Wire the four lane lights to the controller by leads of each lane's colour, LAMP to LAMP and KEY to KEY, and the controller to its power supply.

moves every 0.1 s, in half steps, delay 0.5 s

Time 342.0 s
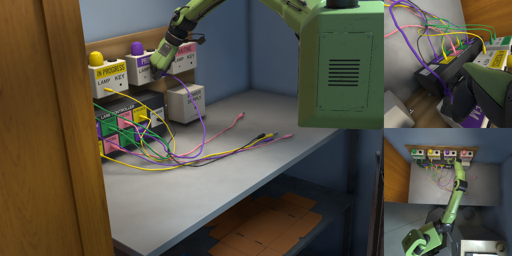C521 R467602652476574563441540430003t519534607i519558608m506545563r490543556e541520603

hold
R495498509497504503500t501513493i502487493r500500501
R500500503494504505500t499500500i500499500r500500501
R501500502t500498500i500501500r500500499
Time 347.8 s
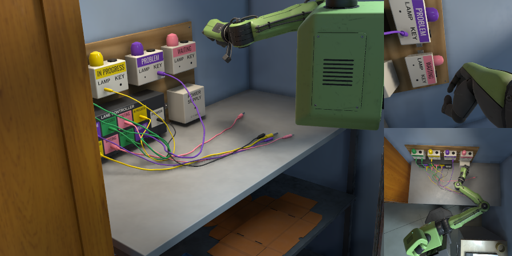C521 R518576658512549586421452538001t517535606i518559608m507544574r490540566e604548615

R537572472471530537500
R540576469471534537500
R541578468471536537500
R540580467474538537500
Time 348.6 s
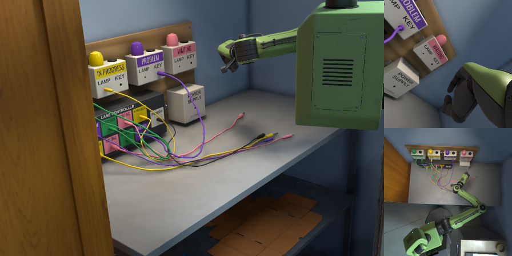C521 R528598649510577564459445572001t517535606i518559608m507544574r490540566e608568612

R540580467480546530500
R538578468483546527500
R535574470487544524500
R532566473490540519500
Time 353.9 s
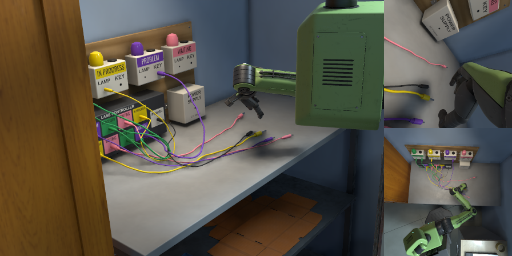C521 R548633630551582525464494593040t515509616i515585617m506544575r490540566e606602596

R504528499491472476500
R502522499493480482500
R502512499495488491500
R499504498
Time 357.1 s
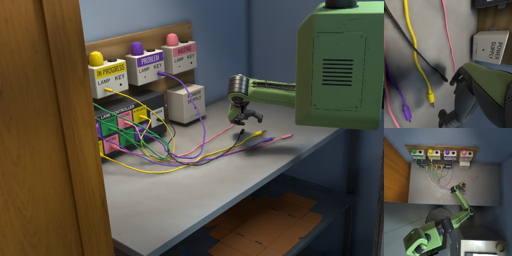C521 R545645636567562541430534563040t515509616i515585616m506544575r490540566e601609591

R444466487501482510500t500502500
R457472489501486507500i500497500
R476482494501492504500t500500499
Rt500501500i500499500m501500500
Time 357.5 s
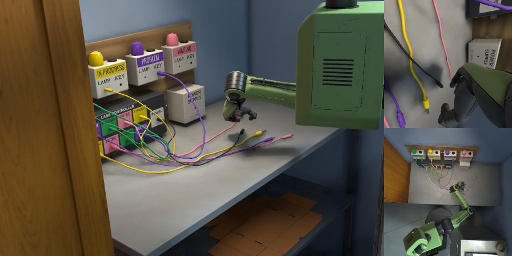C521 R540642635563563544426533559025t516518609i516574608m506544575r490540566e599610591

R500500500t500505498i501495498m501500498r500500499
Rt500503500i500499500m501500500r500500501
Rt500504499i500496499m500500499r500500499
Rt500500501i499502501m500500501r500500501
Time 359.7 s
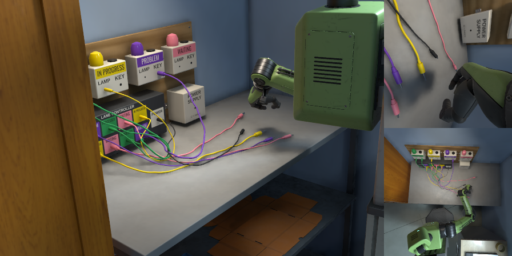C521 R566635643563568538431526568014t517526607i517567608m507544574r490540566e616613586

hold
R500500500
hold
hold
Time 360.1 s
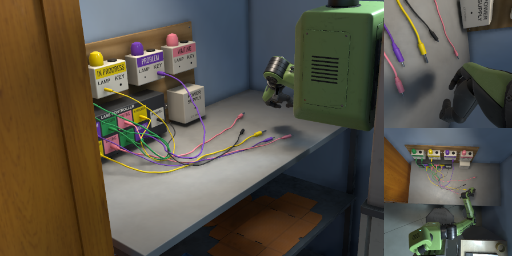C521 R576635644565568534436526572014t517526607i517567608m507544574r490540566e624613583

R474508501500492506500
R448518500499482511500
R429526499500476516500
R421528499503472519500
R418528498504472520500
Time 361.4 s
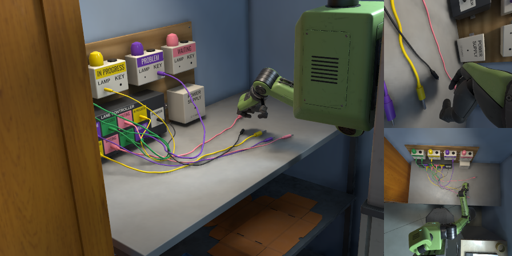C521 R547644645537577552413509549014t517526607i517567608m507544574r490540566e612622574

hold
R503506500507492499500t500502499i500498499r500500499
R505514503513486497500t501506498i501494498m500500498r500500498
R505528503509488498500t500503499i500497499m500500499r500500499
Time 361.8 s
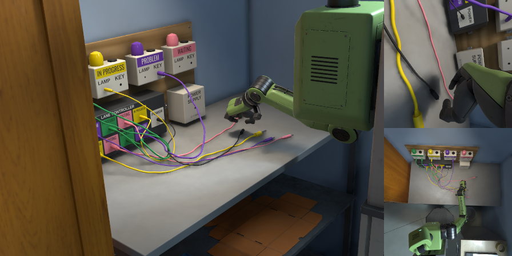C521 R537647644526578557408501540014t517526607i517567608m507544574r490540566e607625571

R501538502502494499500t501507498i501494498m500500497r500500498
R499536498t500498501i500502501m500500501r500500501
R499528498498498501500
R500520500i499504502
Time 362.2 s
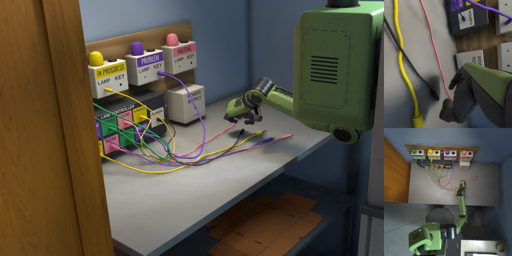C521 R537648645523576561407500536012t517527606i517566607m507544574r490540566e608625570

R500514500
hold
R499502498
hold
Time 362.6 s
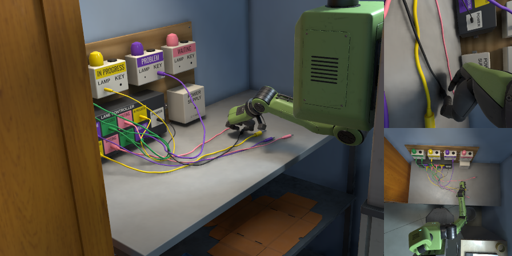C521 R537655645521575563405500532006t518532605i518563606m507543573r490540565e610626568

hold
R500504500499500498500t500504500i500496500
R500506500i501495500
hold
Rt501503500i501495500
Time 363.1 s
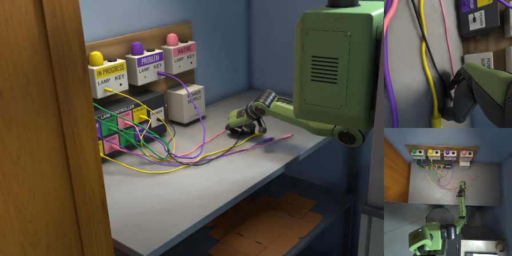C521 R537657645520575563405499531011t517529606i517565608m507544574r490540566e610626567

Ri500495500
hold
Rt500502500i500496500
Rt500503500i500496500
Rt500500501i500500501
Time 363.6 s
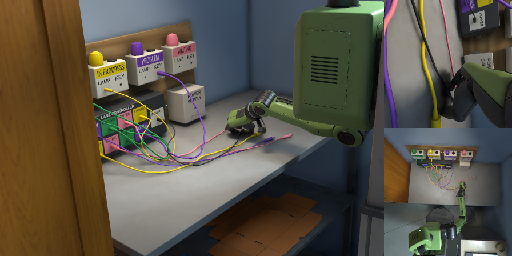C521 R537657645520575563405499531006t517532606i518562607m507544574r490540566e610626567

Rt501501499i501498499m500500499
R504498502t501503497i501495497m500500497r500500497
R504484502500502500500t501506496i501493496
R501464502502502499500t501504498i501495498m500500497r500500497
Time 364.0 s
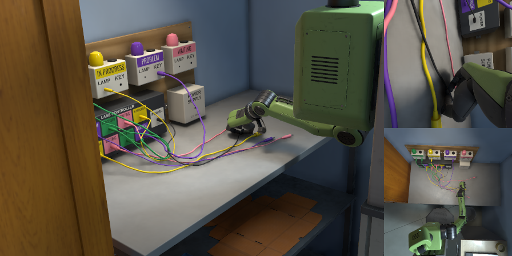C521 R537657645520575563405499531002t517534606i518559607m507544574r490540566e610626567

R498450501503502497500t500504499i500496499m500500497r500500497
R490442506504498492500t500503499i500497499m500500497
R479438512506494485500m500500497r500500497
R466440521505488475500m500500497r500501497
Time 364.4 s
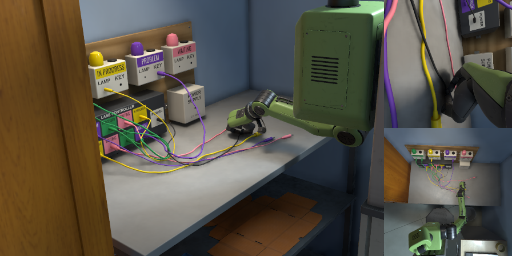C521 R537657645521575562405500532001t518535606i519558607m507544573r490540565e610626567

R454444526504482468500m500500497
R445444528503476463500
R444444529502470462500m500501499r500501499
R442444530502468462500
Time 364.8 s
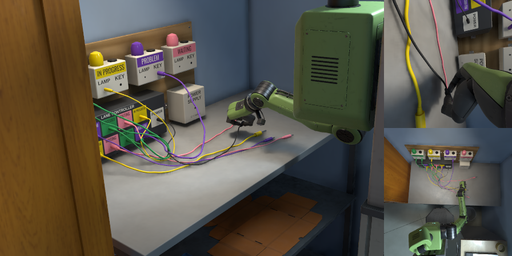C521 R537648645523573564405502532001t518534606i518557608m507544569r490540561e609625570

R444444529502466462500t501504498i501496498m500501499r500501499
R445446528502464465500t501505498i501495498m500500498r500501499
R449448527501464467500t500506497i501494497r500501498
R456454522501466470500t500507497
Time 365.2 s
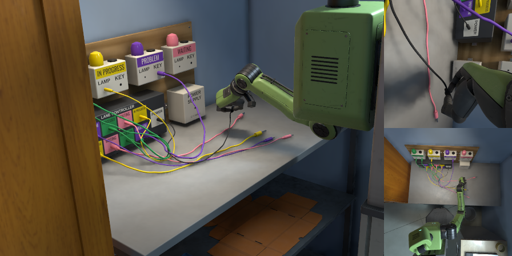C521 R528635651530565570404521521001t518534606i518557608m507544566r490541558e592622576

R460460518502468475500i501493496
R468468514502474480500m500501499
R475474513501480486500t501508496i502492496
R485486507501488492500t501507497i501493497
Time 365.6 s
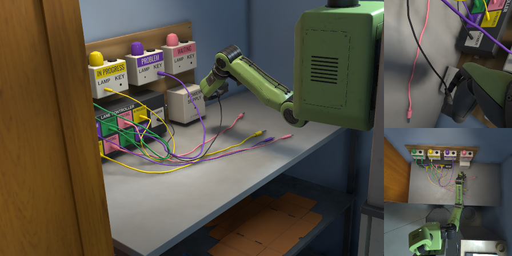C521 R516623657528557578412547498001t518534606i519557608m507545565r490543557e573613582

Rt501505498i501496498
Rt500504498m500499501r500500501
Rm500499502r500499501
hold
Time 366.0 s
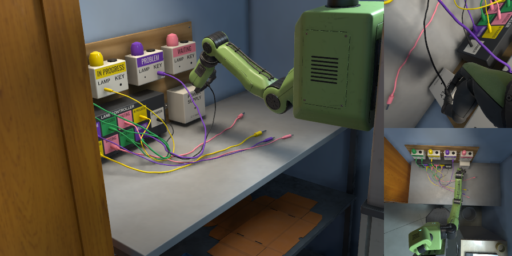C521 R507614662520551584425562479001t517534606i518557608m507545563r490543556e562604586

Rr500499501
hold
hold
R496494485501488492500
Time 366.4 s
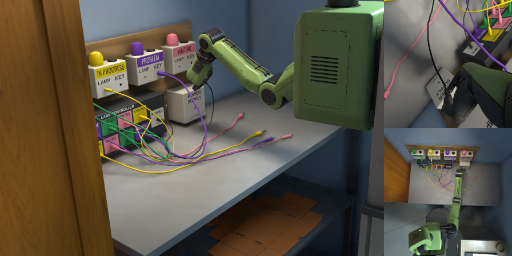C521 R505613663517550585428565476001t518534606i519557608m507545563r490543556e560602587

R491488474501474483500
R486482465503466479500
R486482465504462476500
R486482465504460476500
R486484465502462477500
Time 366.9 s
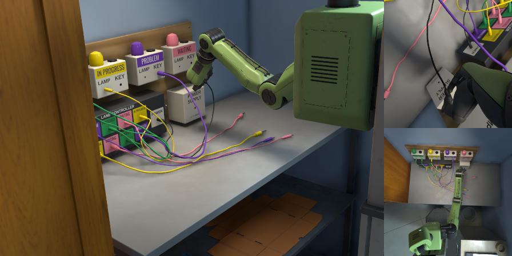C521 R505613663517550585428565476001t517534606i519557608m507544564r490542557e560602587

R490486469501470483500
R492488478501476486500
R495494488501486492500
hold
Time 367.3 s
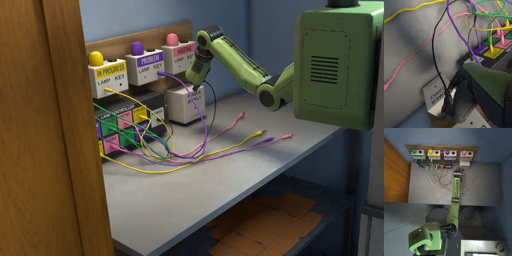C521 R502609656504547588446575463001t517534606i519557608m507544564r490542557e557603585

hold
hold
hold
hold
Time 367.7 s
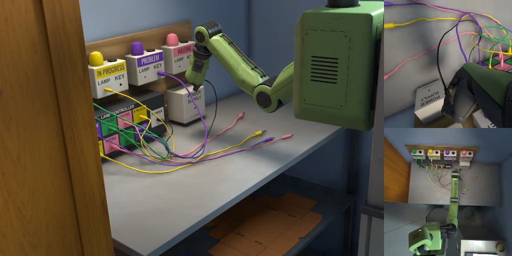C521 R500607650491546588464581454001t517534606i519557608m507544564r490542557e555603582

hold
R502498499
Rt501504499m500500501
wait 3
B500500495
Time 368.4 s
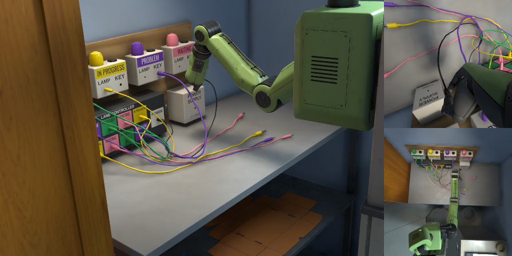C521 R499606650488546588468582453001t517534606i519557608m507544564r490542557e554603582

R500500500 B500500482
R501500502 B500500466
B500500460
B500500468
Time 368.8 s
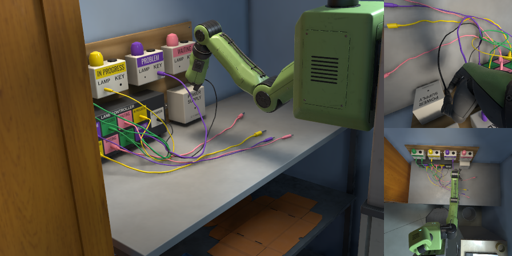C521 R499606649488546588468582453001t518534607i519557608m507544565r490542557e554603582

B500500485
hold
hold
hold
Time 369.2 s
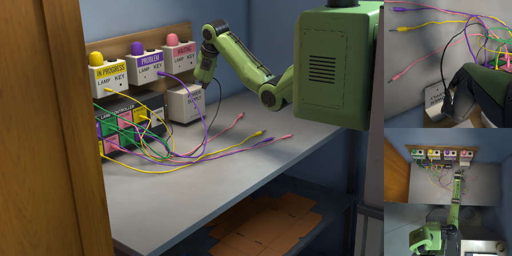C521 R510606655494546589465582455001t518534607i519557608m507544565r490542557e559603584

hold
hold
hold
hold
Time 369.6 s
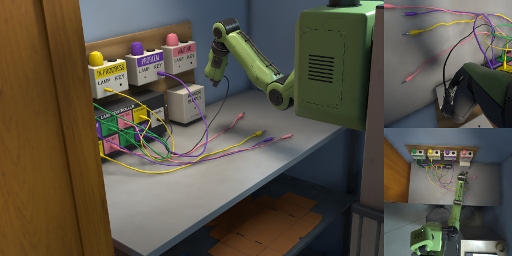C521 R517606658498546589463582457001t518534607i519557608m507544565r490542557e565603585

hold
R500508500e500508500
R500522500e500522500
R500538500e500536500
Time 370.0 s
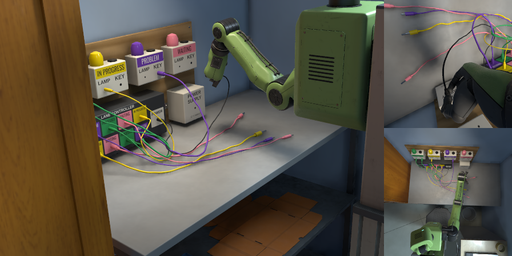C521 R517606658498546589463582457001t518534607i519557608m507544565r490542557e565603585

R500548500e502546499
R500554500e503550497
R500550500e502548499
R500544500e500544500
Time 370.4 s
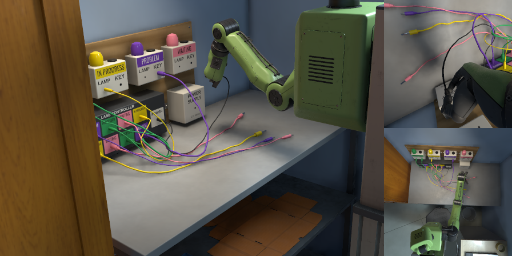C521 R517607658498546589463582457001t518534607i519557608m507544565r490542557e565603585

R499544498e500544500
R499542498e500542500
R500540500e500540500
R500538500e500540500
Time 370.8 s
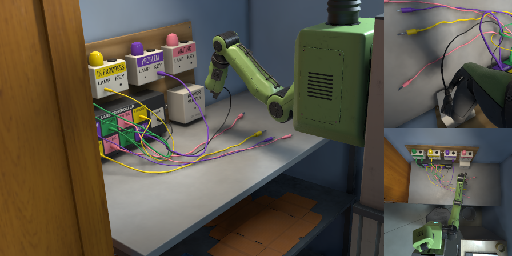C521 R517618658498546589463582457001t518534607i519557608m507544565r490542557e565612585

R500538500e500540500
R500540500e500540500
R500534500e498538501
R500522500e495530504
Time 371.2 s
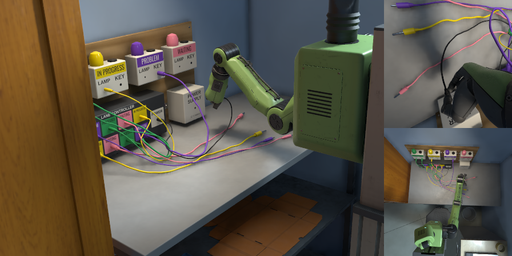C521 R517627658498546589463582457001t518534607i519557608m507544565r490542557e565622585

hold
hold
hold
hold
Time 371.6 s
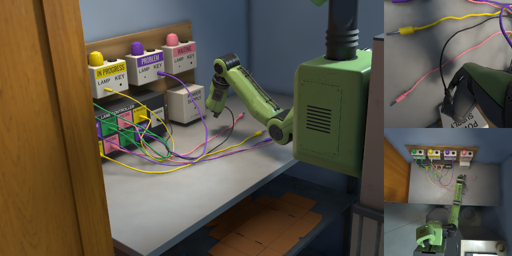C521 R517636658498546589463582457001t518534607i519557608m507544565r490542557e565630585

hold
R486506512
R471512524498498501500
R460514531
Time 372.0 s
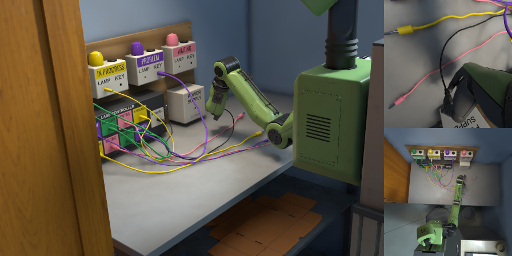C521 R517637658498546589463582457001t518534607i519557608m507544565r490542557e565634585

R459516532497498503500t500504498
R462514529t500505498i500495498m500500499
R465512524500498503500t501506497i501494497m500500498r500501499
R470510520500498503500t500507497
R476508515t500506497
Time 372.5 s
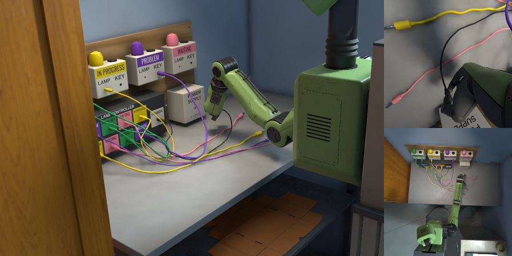C521 R515638660497546589463582456001t518534607i519557608m507544565r490542557e563632586

R488506507t500504498i500496498
R496502501
Rm500500501r500499501
hold
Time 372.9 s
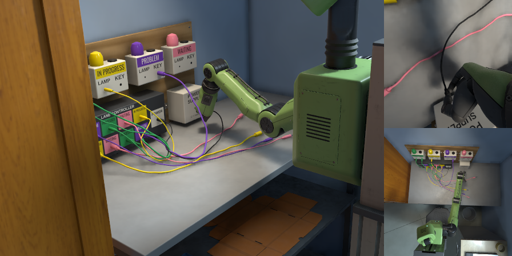C521 R506642667496548588462581454001t518534607i518557608m507544565r490542557e558625588

hold
hold
R494500505500498500500
R489498509503496500500
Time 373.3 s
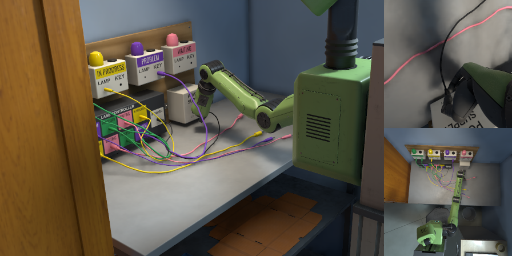C521 R503643669495548588462580454001t518534607i518557608m507544563r490543556e557622589

R486498512
R488498510501498502500
R491498508500498500500
R494500505
R495498504
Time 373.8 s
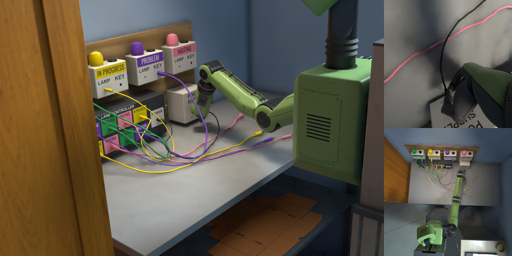C521 R502643670494547588463580454001t518534607i518557608m507544564r490542557e556621589

R496500501
R496500501
R497500503
R497500503
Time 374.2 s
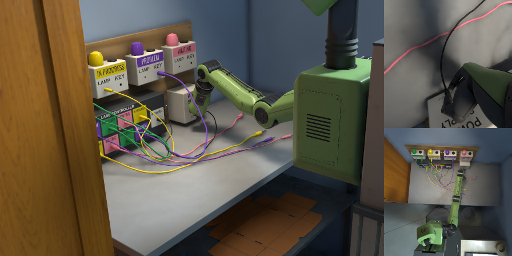C521 R500643672492547588463581454001t518534607i518557608m507544564r490542557e555618590

R497500503
hold
Ri501496498m500500501
Rt500505498m499500500
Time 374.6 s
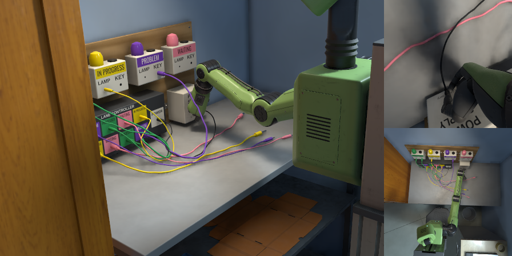C521 R499642672492547588463581454001t518534607i518557608m507544564r490542557e555617590

Rt500506497i501495497m500500499r500501499
Rt500507497i501494497
Ri501493496
Rt500508496m500501499
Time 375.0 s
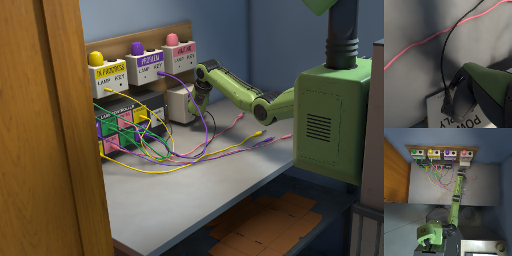C521 R499642673492547588463581454001t518534606i518557608m507544564r490542557e554616591

Rt501509496i502492496
Rt501516491i503486491m500500501
Rt502523486i504480486
R498502501500500500500t502519488i503483488m500499500
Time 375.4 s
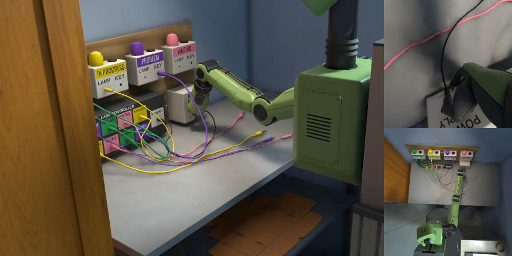C521 R499642673492547588463581454001t518534607i519557608m507544564r490543557e554616591

R497502503t502521487i504481487m500500499
R495502504t502523484i504479484
R494500505t503525483i505478483r500500499
hold
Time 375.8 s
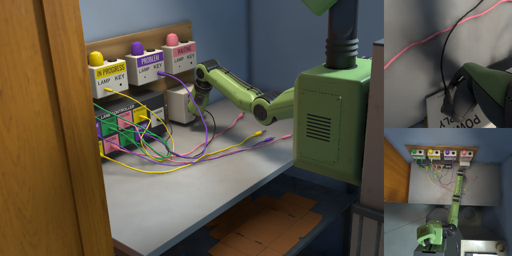C521 R499642673492547588463581454001t518534607i519557608m507545564r490543556e554616591

hold
R492502506
R491502508
R489500509
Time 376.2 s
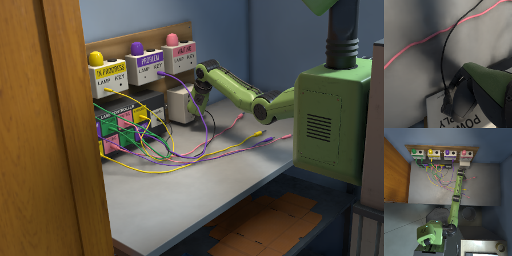C521 R499642673492547588463581454001t518534607i519557608m507545563r490543556e554616591

R488500510500500500500
R489500512
R491502511500500500500t501525482i505480485
R494506508t502519488i504484489
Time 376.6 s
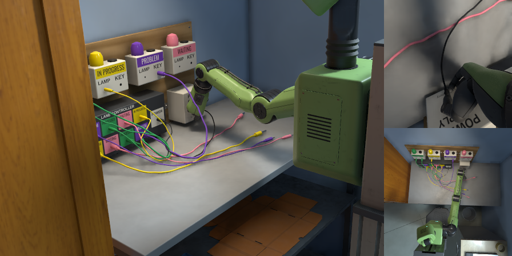C521 R498642673492547588463580454001t519534607i519557608m507545563r490543556e554615591

R494500505t502519487i504483489
R494500508t502520487i504482488
R492500509t502521485i504481486
hold
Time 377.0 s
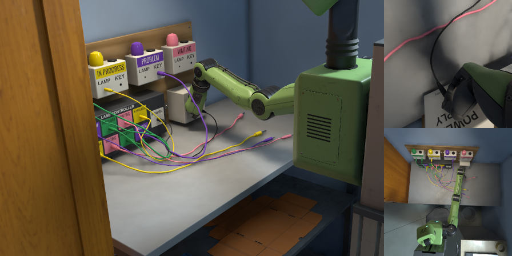C521 R497642675491547588463580453000t520541604i520551604m507545563r490543555e553612592

Rt503522484i505480485
Rt502521484i504481485m500501499
R494504502500500500500t502517487i504484488m500501497r500502500 B500500500
Rt501513491i503488492r500502499
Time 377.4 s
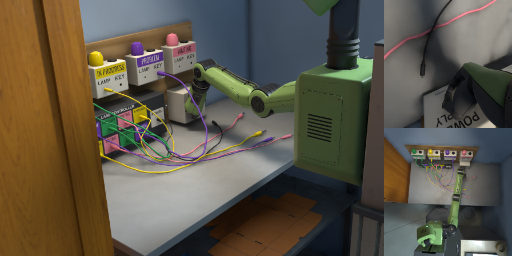C521 R496643675491547588463580453000t519541605i520551606m507545563r490542554e552610592

Rt500508494i502493495m500501497
Rt499503497i501498498m500501498r500501499
Rt498498499i500502500m500501499r500502501
R507498512t499497499i500503501m500500501r500501501
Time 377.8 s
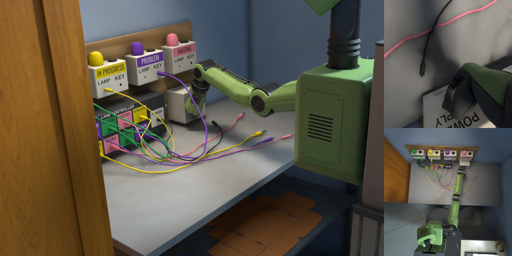C521 R496643675490547588464580453000t519542606i520550606m507545562r489542554e552610592

R513494518498508501500t499493501i499508502m500499505r500500504
R515494521497512503500t499488502i498514502m500496509r501498508
R514496522t500486502i498516501m500498510r501497512
R510498518r501498511
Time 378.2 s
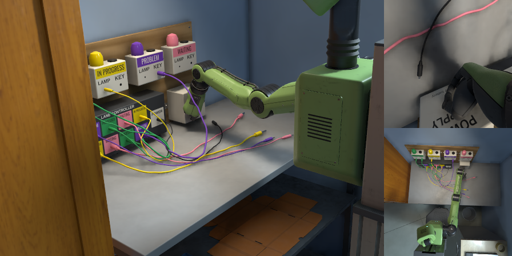C521 R495643674489547588465580452000t519541605i519551606m507546559r489543552e552611591

R508498509t500496500i499505500m499500506r501500509
R505494496i500501500m499500505r501501506
R503490482i500499500r501501505
R507482474498502501500t500501500r500501504
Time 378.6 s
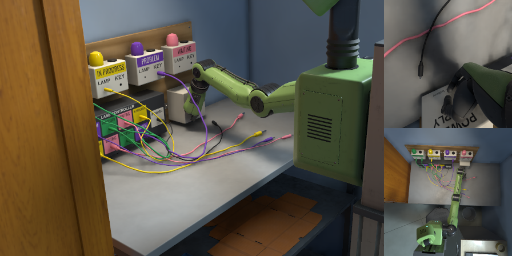C521 R496642674491548588463580453006t517531606i518562608m507544566r489542557e552610592

R511482470i500499500r500501501
R509484474i500499500r500500498
R504492486t500501500r500500497
Ri500498500
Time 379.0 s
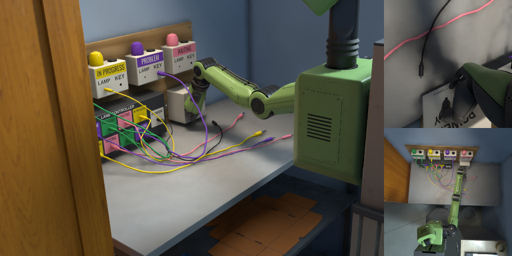C521 R496641673491548587462579453016t517525607i517569608m506543573r490540567e552611591

R500500500
hold
R502498499498504501500i500500499
R505494496496516508500
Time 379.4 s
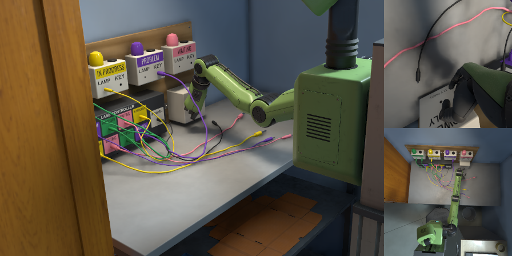C521 R497637667491548587461579452015t517526607i517568608m506544574r490541568e553617589

R510490494492528515500
R516486491490538519500
R519482489488544523500
R521480488488550526500
R522478486488552529500
